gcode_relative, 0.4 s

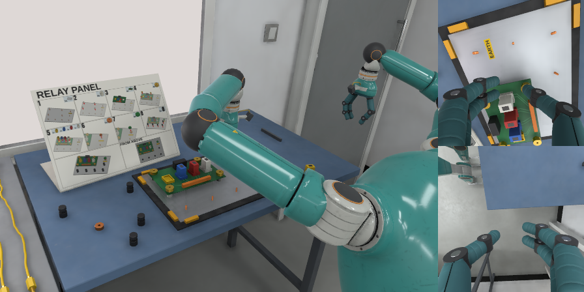R 441 -352 169, 0 1 -100, 100 -1 0, 34, tips 0 -26 146, 12 25 146, -12 25 147. L 566 145 94, 1 0 -100, -96 29 -1, 34, tips 0 26 145, 12 -25 146, -12 -25 146. Base. Camera -206 775 623, 70 -55 -46, -58 -81 8

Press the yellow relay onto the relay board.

T1 G91 G1 X3.9 Y-6.5 Z7.4 A0.0 B0.0 C0.0 S33.3
T2 G91 G1 X-40.5 Y-84.4 Z-1.6 A0.4 B-0.1 C-27.8 S36.4
T2 M100 (thumb) 0.0 0.9 1.1
